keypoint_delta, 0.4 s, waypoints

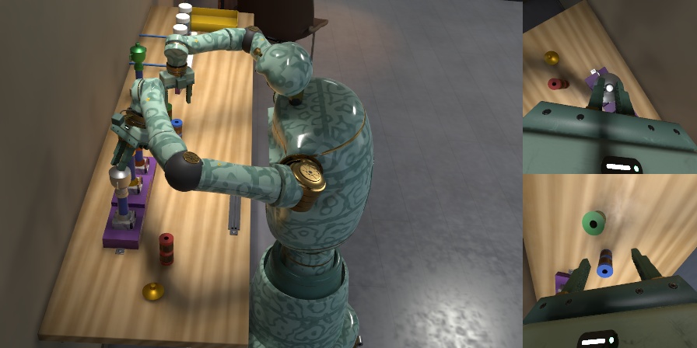R -196 1124 1734, 0 100 0, 87 0 50, 74. L -294 1000 1221, -35 86 -36, -71 0 71, 19. Base. Camera 1259, 6 63 77, 100 -9 0

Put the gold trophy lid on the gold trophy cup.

R500500500 L500490500484501516516501483 B500500500
